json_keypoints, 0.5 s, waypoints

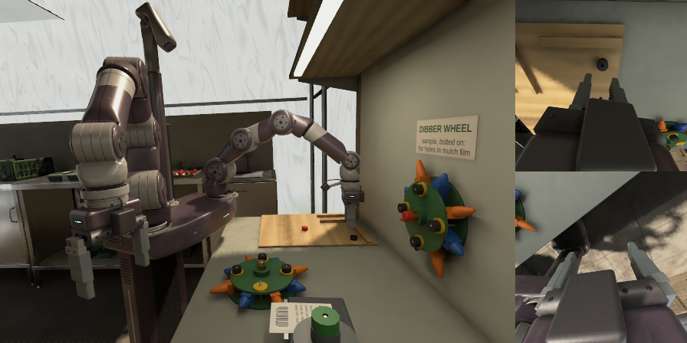R 230 -401 177, 1 0 -100, 0 -100 0, 94. L 548 270 75, 0 0 -100, 22 -98 0, 35. Base. Camera 634 -662 403, -43 89 -15, 90 43 -4
{"right": {"points": [229.2, -400.5, 296.7, 229.8, -344.1, 176.4, 230.0, -458.1, 176.9]}, "left": {"points": [547.9, 269.2, 194.7, 554.0, 242.5, 74.6, 541.8, 296.6, 74.8]}, "base": [0.0, 0.0, 0.000]}

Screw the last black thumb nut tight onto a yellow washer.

{"right": {"points": [229.4, -400.9, 297.2, 230.2, -344.4, 177.0, 230.3, -458.4, 177.5]}, "left": {"points": [560.2, 273.2, 180.0, 566.3, 246.4, 59.9, 554.1, 300.5, 60.0]}, "base": [0.0, -0.1, 0.000]}
